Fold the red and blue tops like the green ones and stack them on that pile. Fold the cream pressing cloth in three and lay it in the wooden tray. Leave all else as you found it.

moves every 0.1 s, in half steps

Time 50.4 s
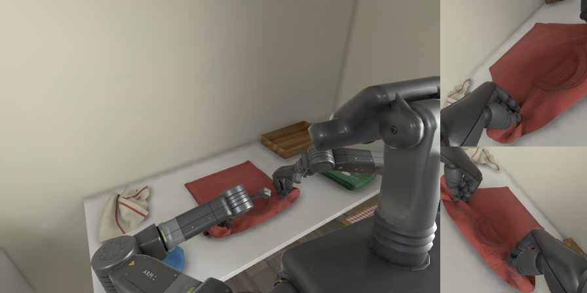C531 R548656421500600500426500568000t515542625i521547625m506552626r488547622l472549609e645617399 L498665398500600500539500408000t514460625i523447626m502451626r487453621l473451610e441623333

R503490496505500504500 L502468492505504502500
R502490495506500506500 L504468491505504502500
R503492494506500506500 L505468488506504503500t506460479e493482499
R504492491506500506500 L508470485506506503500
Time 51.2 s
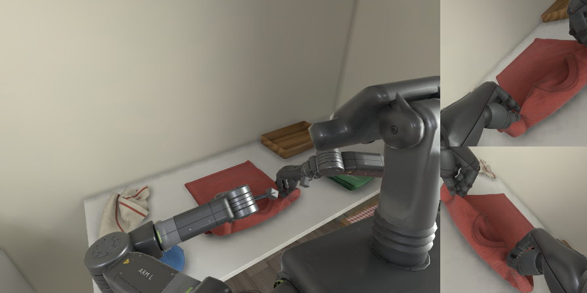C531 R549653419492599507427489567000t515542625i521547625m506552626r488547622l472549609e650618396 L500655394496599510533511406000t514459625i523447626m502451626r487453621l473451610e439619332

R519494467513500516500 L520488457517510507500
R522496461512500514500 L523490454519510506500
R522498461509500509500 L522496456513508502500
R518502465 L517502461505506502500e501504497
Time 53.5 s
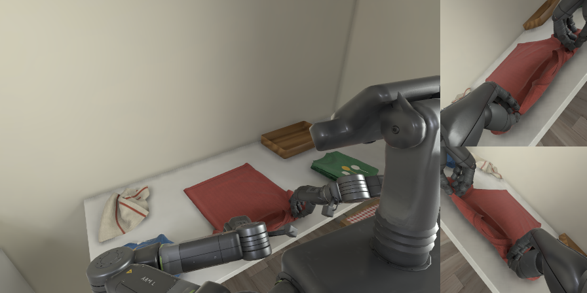C531 R558662403488599511428484567002t514540623i522555625m504559625r487558622l471561610e661621387 L510662376497599515520515403003t515461624i522442626m503443626r487442622l471440610e439626328

Rt501483501i499511500m500511500l501508500 Lt501516500i499488499m502487499r500492500l500492500
Rt500492501i499507500m500504500r500505500l501505500 Lt500509500i499494499m501493499r500495500l501495500
Ri500503500 Lt500502500i499499499m500497499
Rt500501500 Li500501500
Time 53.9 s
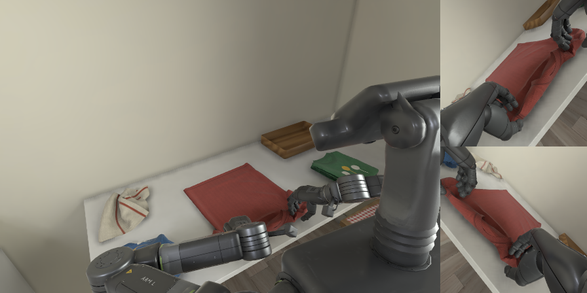C531 R558662403488599511428484567023t515528625i521565625m504566625r487565622l473568610e661621387 L510662376497599515520515403023t515473624i521434625m504434625r487435622l472432610e439626328

Rr500501500 Lm500501500
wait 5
R501500497498498496500 L501500497497502499500
R500502496495494496500 L502502495495504498500
R499504494493492492500 L502504495490506499500
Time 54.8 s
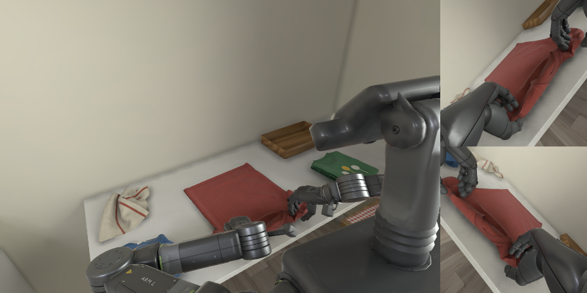C531 R558662403490599509426486566022t515528624i521565625m504566625r487566622l473568610e661621387 L510662376497599513518514403022t515472624i521435625m504435625r487434622l473432610e439626328

R501506493492490489500 L505504493487508498500
R502504487491490487500 L506502490486510499500
R506502485491488487500 L508502486485512497500e495484503
R507500483492488489500 L508500486487512498500e494484501
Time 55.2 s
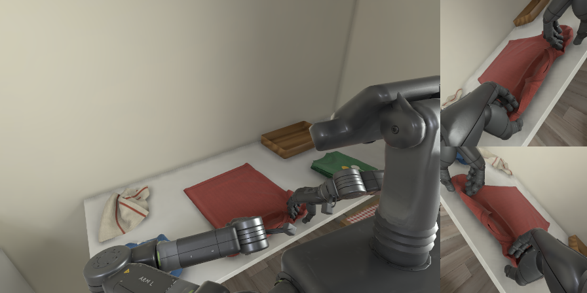C531 R559664401497600503421496562022t515528624i521565625m504566625r487566622l473568610e659620389 L512664374499600504512504401022t515472624i521435625m504435625r487434622l473432610e438624328

R507498483493488492500 L509498484493514499500
R507496483496488497500 L509496484496512500500
R509496484500488500500 L508496482498512501500
R508496489 L507496487
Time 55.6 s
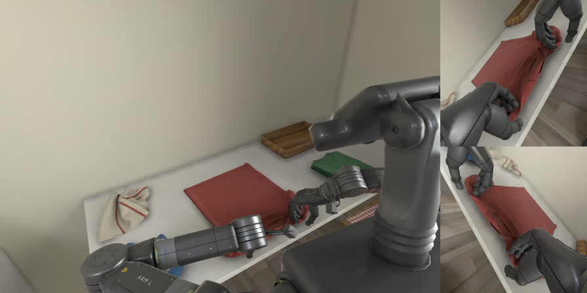C531 R560663398500600500416500555022t515528624i521565625m504566625r487566622l473568610e660618389 L513663371499600500504500400022t515472624i521435625m504435625r487434622l473432610e437622328

hold
hold
hold
R499494498 L499494498e501506493
R500480496e499492494 L501480497502500499500e508520482
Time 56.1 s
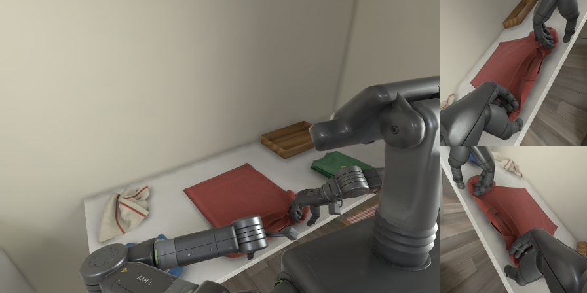C531 R561663397500600500416500554022t515528624i521565625m504566625r487566622l473568610e661618388 L514663370499600500503500400022t515472624i521435625m504435625r487434622l473432610e438623327

R500460496e498482488 L501460497e517522468
R500446496e499472485 L501446497e524516464
R499438498e499464485 L499438498e527508465
R500446500e497462486 L499446498e527502470
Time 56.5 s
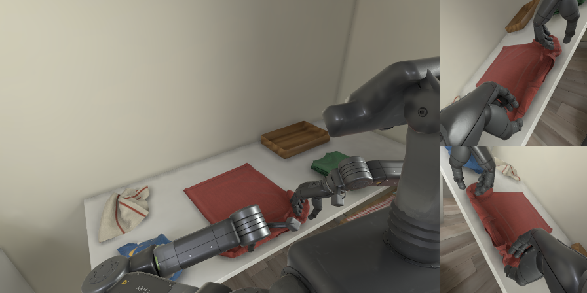C531 R561654397500600501416500554022t515528624i521565625m504566625r487566622l473568610e660613386 L514654370500600501503501400022t515472624i521435625m504435625r487434622l473432610e441626321

R500452500e499464485 L500454500e525496471
R500460500e499466485 L500462500e527496470
R499472498e498470483 L500472500e528502464
Re499486489 L499486498500500500500e527516470
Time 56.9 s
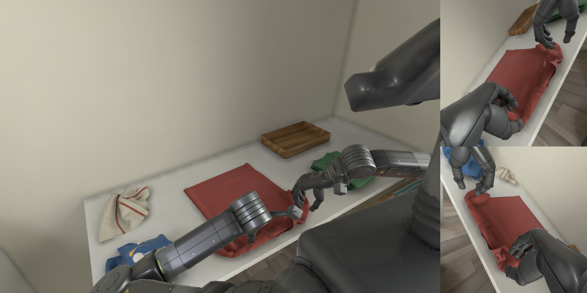C531 R561646397500600500416500554022t515528624i521565625m504566625r487566622l473568610e660606383 L514646371500600501503501400022t515472624i521435625m504435625r487434622l473432610e447625315

Le516518484
hold
L498498501500500500500
R500496500
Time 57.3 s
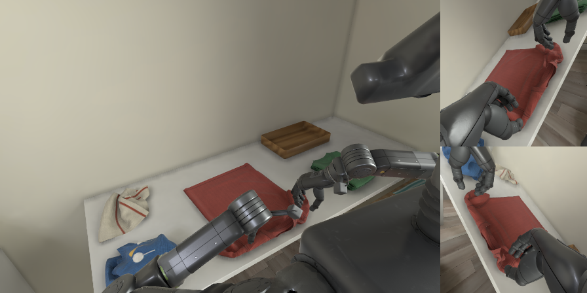C531 R561646397500600500416500554022t515528624i521565625m504566625r487566622l473568610e660606382 L514646370500600500503500400022t515472624i521435625m504435625r487434622l473432610e449628313

Rt500499500i500501500r500501500l500501500 Lt500501500i500498500m500498500r500498500l500498500
Rt500494500i500507500m500506500r500507500l500507500 Lt500507500i500493500m500493500r500492500l500492500
Rt500488500i500512500m500512500r500511500l500512500 Lt500512500i500487500m500487500r500489500l500487500
Rt500484500i500516500m500516500r500512500l500516500 Lt500516500i500484500m500484500r500485500l500485500
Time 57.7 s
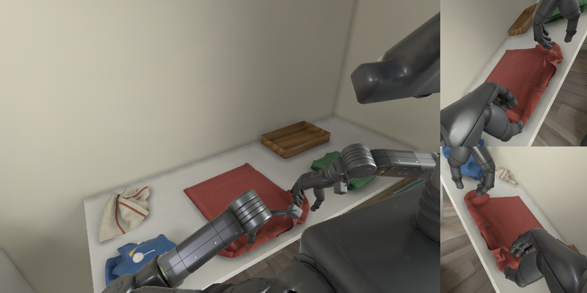C531 R561646397500600500416500554034t515523624i521571625m504571625r487572622l472574610e660606382 L514646370500600500503500400035t515478624i521428625m504428625r487427622l472425610e449628313

Rt500482500i500517500m500517500r500514500l501514500 Lt500518500i500483500m500482500r500483500l501487500
Rt500482500i500518500m500518500r500516500l501512498 Lt500519500i500483500m500482500r500483500l500484497
Rt500485500i500515500m500515500r500517500l500510497 Lt500515500i500486500m500486500r500485500l500488496
Rr500512500l499509497 Li500492500
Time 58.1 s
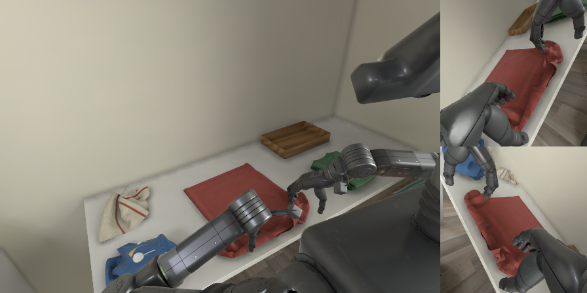C531 R561646397500600500416500554077t515501625i521593626m504593625r487591622l473590609e660606382 L514646370500600500503500400078t515500624i521406625m504406625r487407622l472406607e449628313

Rl499507497
Rl499505498
hold
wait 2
R496498502 L502498504
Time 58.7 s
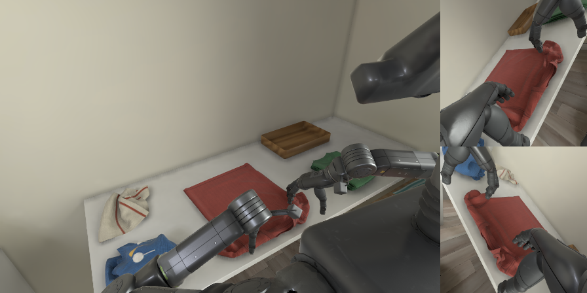C531 R561646397500600500416500554085t515497625i521597626m504597625r487597622l472598606e660606382 L514646370500600500503500400085t515504624i521403625m504403625r487403622l472403606e449628313

R491500505499502498500 L507498512500498500500
R487500509 L510500522
R483500511500504500500 L512500526500496500500
R483502511500504500500 L512502526500496500500
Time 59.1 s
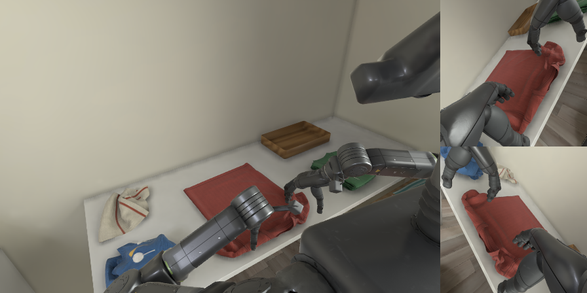C531 R559646399500600500417500555085t515497625i521597626m504597625r487597622l472598606e658607384 L515646374500600500504500400085t515504624i521403625m504403625r487403622l472403606e451628316

R483504511500506500500 L513504527500496500500
R485506510500506500500 L512506526500496500500
R484506509500506500500 L511508524500494500500
R487508505500506500500 L507510517
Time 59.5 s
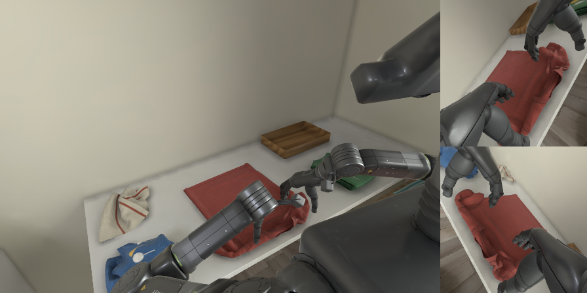C531 R556648401500600500419501558085t515497625i521597626m504597625r487597622l472598606e654609385 L517647379500600500507500400085t515504624i521403625m504403625r487403622l472403606e455629321

R492512502 L506512511500496500500
R495518498501504502500 L504518503
R495522496 L503524501502496499500
R495528496500502500500 L503530501
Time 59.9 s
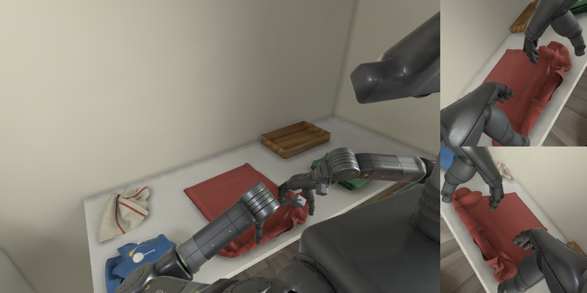C531 R554651401500600500420500561085t515497625i521597626m504597625r487597622l472598606e653611385 L518651381500600500510500400085t515504624i521403625m504403625r487403622l472403606e456631320

R495532498502502499500 L503532501
R496534497 L500532500500498500500
R496534497500502500500 L499534498
R498532496 L499534498500498500500
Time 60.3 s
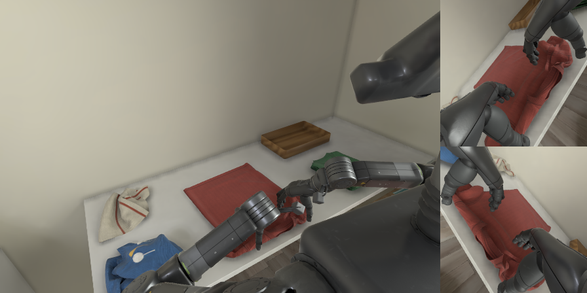C531 R554658401500600500421500561085t515497625i521597626m504597625r487597622l472598606e652614384 L519658382500600500511500401085t515504624i521403625m504403625r487403622l472403606e457633318

R498532496500502500500 L502532499
R499528498 L502528499
R499528498 L499526498500498500500
R499520498 L499520498
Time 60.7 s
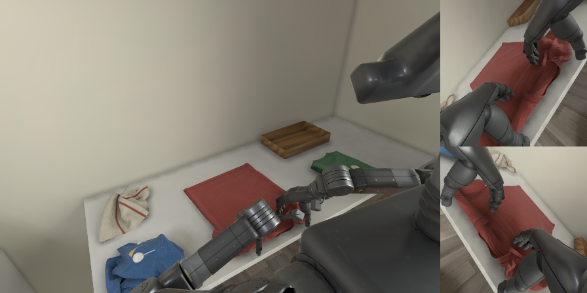C531 R553664401500600500422500562085t515497625i521597626m504597625r487597622l472598606e652617383 L519664382500600500512500401085t515504624i521403625m504403625r487403622l472403606e458636315

L499510498
hold
hold
R503498494500502500500t500503500i500497500m500496500r500498500l500497501 L503498494t500496500i500504500m500504500r500503500l500512503
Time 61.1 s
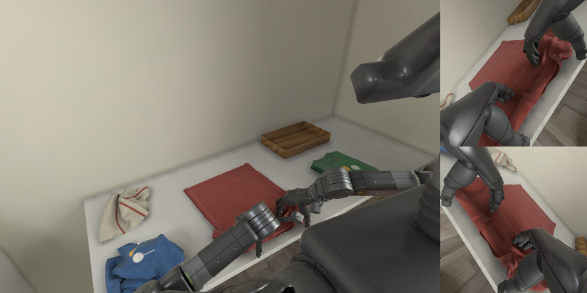C531 R553666401500600500422500562085t515497625i521597626m504597625r487597622l472598606e652617382 L519665382500600500512500401085t515504624i521403625m504403625r487403622l472403606e458636315

R505498488t500508500i500492500m500491500r500492500l501493503 L506498490502500499500t500490500i500509500m500510500r500508500l500518503
R508498485t500511500i500489500m500488500r500489500l501491503 L508498485t500488500i500512500m500512500r500511500l500518502e499500498
R508498482t500511500i500489500m500488500r500489500l500491502 L508498482t500488500i500512500m500512500r500511500l500507501e499500498
R510498481t500510500i500489500m500488500r500489500l500488501 L510498481t500488500i500512500m500512500r500511500l500503500
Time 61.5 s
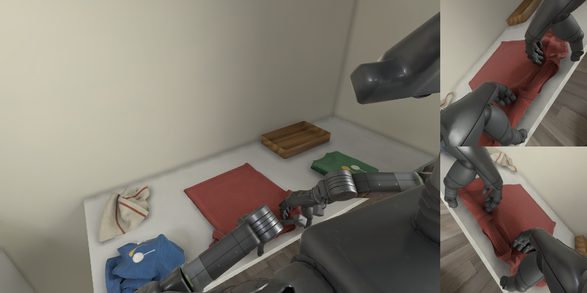C531 R555666398500600500422500563060t515509625i521585626m504583625r487585622l473586609e653618381 L520665379500600500513500401058t515490624i521417625m504417625r487415622l472421609e458636314

R509498479t500510500i500489500m500490500r500488500l500489500 L512498480t500489500i500510500m500510500r500512500
R511498478t500509500i500495500m500495500r500495500l500496500 L514498479i500504500m500502500r500507500l500501500
R512498475t500502500i500495500m500496500r500495500l500497500 L514498476t500501500i500501500m500501500r500501500l500501500
R515498474t500503500m500498500 L513500474t500499500i500502500m500502500r500502500
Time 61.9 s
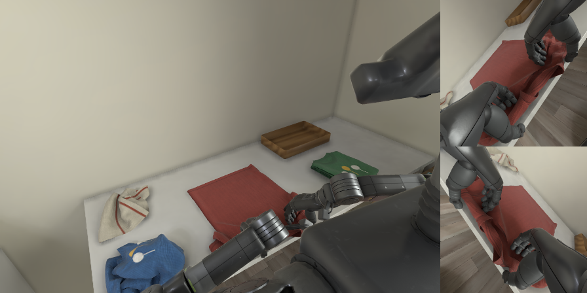C531 R557665394500600500422500563044t515517625i521576626m504575625r487576622l473578609e655617380 L523665375500600500513500401045t515483624i521424625m504423625r487423622l472423609e459638313

R514498472t501506499i500495499m500498500r500493500l500493500 L514500472t500489498i500508499m500504499r500506500l500505500
R514498472t502520496i500488498m500494499r500494500l500493500 L516500471t500498500i500502500m500501500r500502500l501500500
R514500472t500501500i500500499m500500501r500501500l500501500 L516498471t500493499i500504499m500502500r500504500l500503500
R514498472t499495501i500503501m500501501 L517498473t500504501i500497501m500500501r500498500l500498500
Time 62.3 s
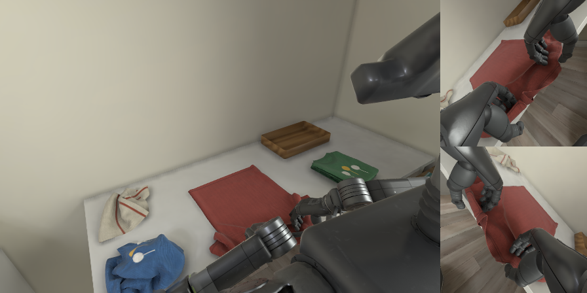C531 R560666389500600500422500563030t516527623i521570624m504572625r487572622l472574609e658617378 L526665370500600500513500401034t515477624i521429625m504426625r487427622l472425609e460640312

R512498475i500506501m500503500 L513498477i500498500
hold
Li500499500
hold
hold
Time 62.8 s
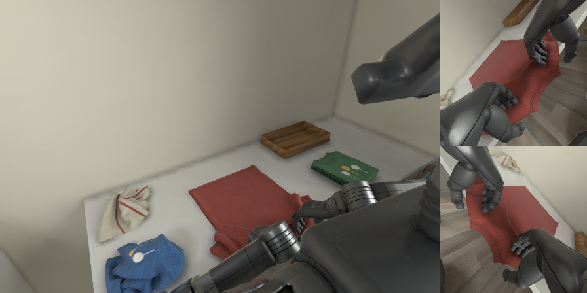C531 R562666386500600500422500563040t515520625i521574625m504574625r487575622l472577609e660617377 L528665367500600500512500401039t515480625i521426625m504425625r487425622l472424609e461641311

R499498498
R500488500t500497500i500503500m500503500r500503500l500502500 L499488498t500503500i500497500m500498500r500497500l500497500
R503468501500502500500 L496468497500498500500
R503450505500504500500 L494450497500496500500i500498500
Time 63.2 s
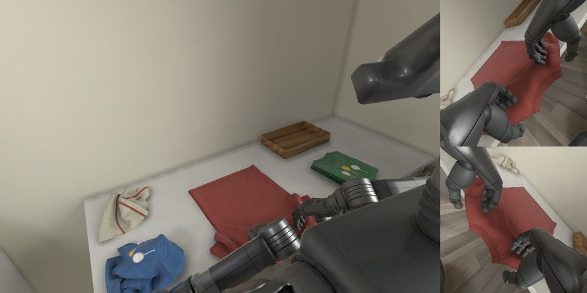C531 R562663387500600500422500563044t514518625i521576625m504577625r487577622l472579609e660616377 L527663367500600500513500401043t515482625i521424625m504424626r487423622l472421609e462641312

R503442505500504500500 L489442497500496500500
R504438507500504500500 L488440499500494500500
R505436509500506500500 L488436502500494500500
R503432514500508500500 L485432506500492500500e506474545
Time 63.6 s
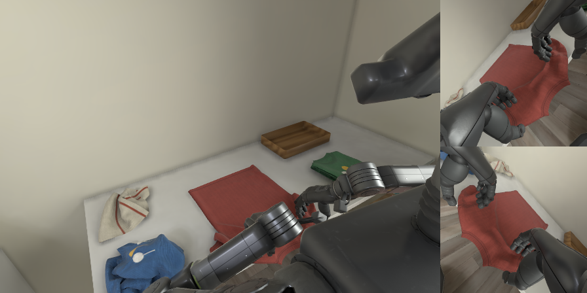C531 R563650388500600500425500566045t514517625i521577625m504577625r487578622l472579609e660611380 L525650367500600500517500401044t515483625i521423625m504424626r487422622l472421609e463639318

R503428521500512500500 L481428508500490500500e481434565
R500422530500514500500 L474422514500486500500e456390578
R497420536502514499500 L466418521498486501500e448370572
R491418546499514498500 L461418528498484501500e456382549
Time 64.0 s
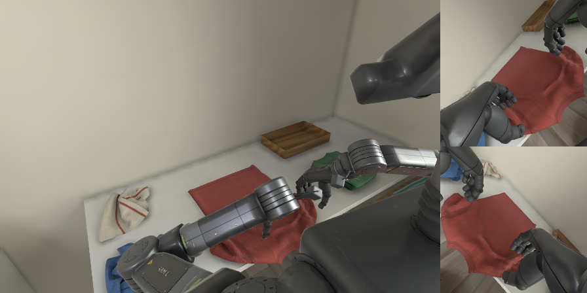C531 R563635395500600500431500573045t514517625i521577625m504577625r487578622l472579609e657606384 L520635371500600500526500403044t515483625i521423625m504423626r487422622l472421609e456621331

R488418554500514500500 L457418535500486500500e462392530
R484418563500514500500 L452418542500486500500e459388517
R482422567502514499500 L447422549500486500500e454382504
R480426572500514500500 L444426553500486500500e458380493
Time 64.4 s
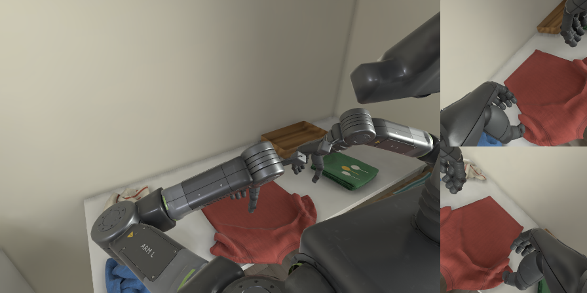C531 R560620407500600500439500579045t514517625i521577625m504577625r487578622l472579609e650600391 L511620380500600500535500406044t515483625i521423625m504423626r487422622l472421609e448599335

R479434575500514500500 L444434556500486500500e465386485
R477440576500514500500 L445440555500486500500e474396482
R477446571502512499500 L447446554502488499500e482416480
R478454569503510501500 L449452553502490499500e491448487
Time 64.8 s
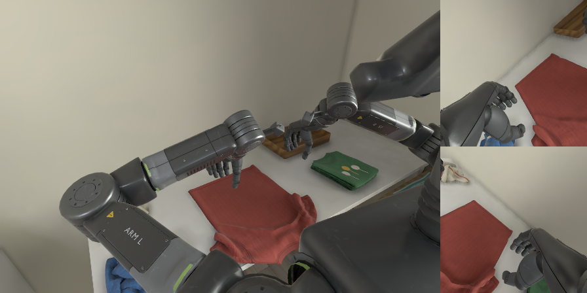C531 R556609422500600499446501584045t514517625i521577625m504577625r487578622l472579609e642594396 L500609391500600500543500410044t515483625i521423625m504423626r487422622l472421609e443579332

R480460563503510501500 L452460551502490499500e497472495
R481466562502508499500 L455466547500492500500e499484498
R481468558502508499500 L459468545501492502500
R485476544 L468476533501494502500
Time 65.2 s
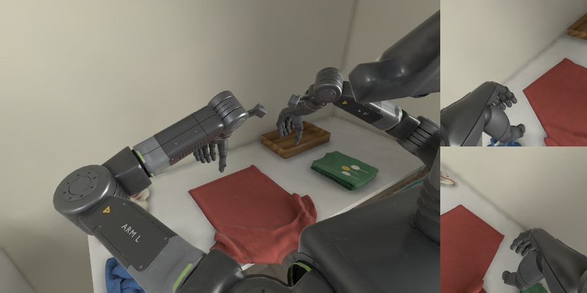C531 R552603434501600500450501587045t514517625i521577625m504577625r487578622l472579609e634590399 L491603400500600500548500412044t515483625i521423625m504423626r487422622l472421609e443574331

R492486523501504502500 L484486518
hold
hold
L501498497
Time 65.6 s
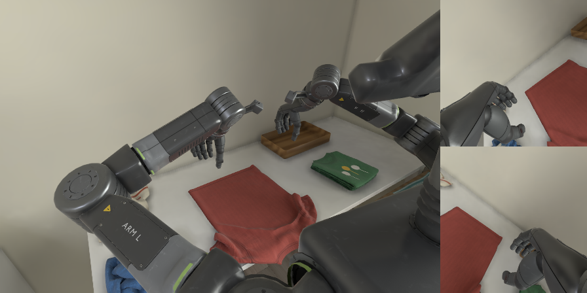C531 R551602436500600500451500587045t514517625i521577625m504577625r487578622l472579609e632589400 L490602402500600500549500413044t515483625i521423625m504423626r487422622l472421609e443574331

hold
hold
R501504497 L499502498e498512501
R501516497e504506503 L500514500e501538511
R500532500499500498500e507516508 L502532499499500498500e502568517
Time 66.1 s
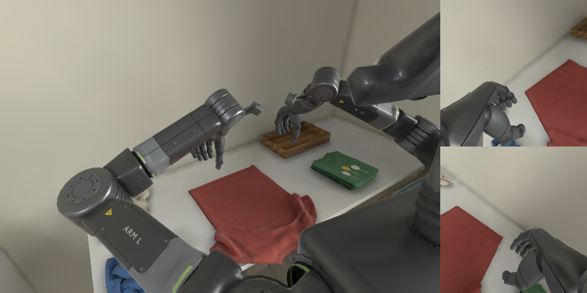C531 R551604436500600500451500587045t514517625i521577625m504577625r487578622l472579609e633590400 L490604402500600500549500413044t515483625i521423625m504423626r487422622l472421609e443576332

R499546503e507528510 L500548500e502588524
R498556501e507542512 L500558500e502598524
R499558498e508548511 L500560500e502594524
R501552497e505548513 L501554497e501584522
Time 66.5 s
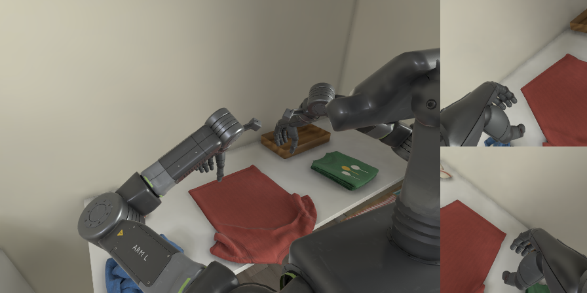C531 R551616437501600499451501587045t514517625i521577625m504577625r487578622l472579609e634597402 L490616403501600499549499413044t515483625i521423625m504423626r487422622l472421609e443595336

R501544497e503546514 L499544498e501574522
R501542497498500501500e500546516 L501542497498500501500e502572524
R499542498e500546516 L501542497e503572526
R500540500e500548516 L501542497e500568525
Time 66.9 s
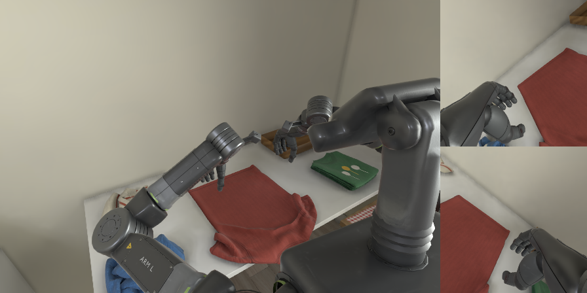C531 R551624437500600499451501587045t514517625i521577625m504577625r487578622l472579609e635606405 L490624402500600499549499413044t515483625i521423625m504423626r487422622l472421609e443609341

R501540497e500546516 L499540498e495558521
R500538496e501546518 L499538498e490546519
R500540496e499548519 L501540497502500499500e486536517
R501534497502500499500e497548520 L502534495e484528516
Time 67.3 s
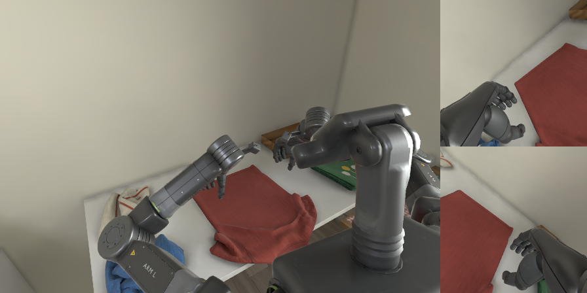C531 R551632437500600499451501587045t514517625i521577625m504577625r487578622l472579609e635615408 L490632402500600499549499413044t515483625i521423625m504423626r487422622l472421609e442619345

R503520496e495540521 L502522495e487522518
R502502495503500501500 L502504495501500502500e494506515
R502494495 L502494495
hold
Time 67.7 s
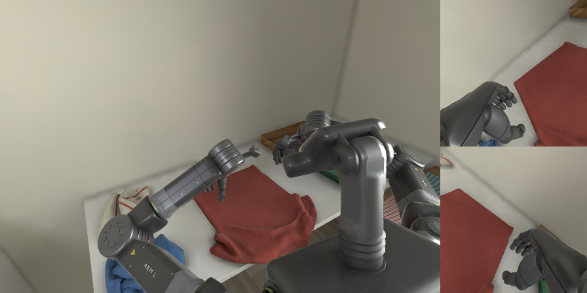C531 R551634437500600500451500587045t514517625i521577625m504577625r487578622l472579609e635620411 L490634402500600500549500413044t515483625i521423625m504423626r487422622l472421609e440621347

hold
hold
L498502501
R495500507t501506500i500495500m500496500r500494500l500496500 L493502508t500494500i500505500m500505500r500506500l500505500
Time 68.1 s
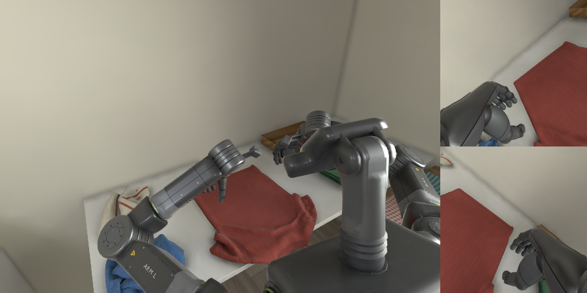C531 R551635436500600500451500587045t514517625i521577625m504577625r487578622l472579609e635620411 L490635402500600500549500413044t515483625i521423625m504424626r487423622l472421609e440621347

R487500526 L484502525e491488491
R477502542t500506500i500495500m500496500r500494500l500496500 L473504542t500494500i500505500m500505500r500506500l500505500e488472486
R472508554i500496500m500496500r500497500l500496500 L465506553m500501500r500503500l500504500e486462483
R471512559t500503499i500499500m500500501 L463510557502500499500t501487497i500507499m500504499e489464483
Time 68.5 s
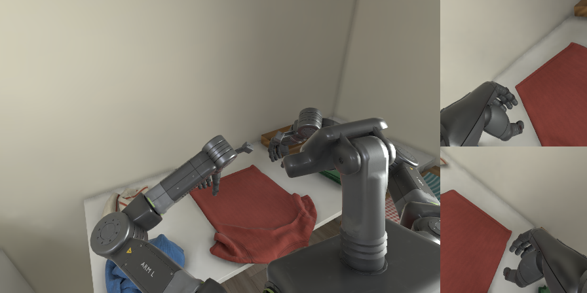C531 R548635444500600500451500587034t515523625i521571625m504572625r487571622l472574609e631620412 L486635409500600499549499413032t515477625i521429625m504429626r487429622l472427609e438616345

R470516562t501513497i500494499m500497500 L460514560t500498500i500502500m500501500e493480490
R467522566t500501500i500499500m499500500 L460520565t500502500m500501500e501498502
R465530569t500507499i500495499m500497499 L458528569t499506501e507512510
R465536569t499494501i500502500m500498500 L459536568
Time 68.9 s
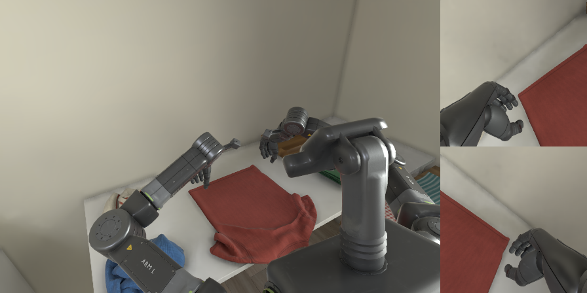C531 R540641458500600499451501587024t515530623i521567625m504570625r487570622l472572609e623621414 L477640424500600500549499413029t515475624i521431625m504430625r487430622l472428609e438614345

R467542566 L461542562
R469546560t500494501 L465548558
R472548554 L469550551
R475548546 L475550543
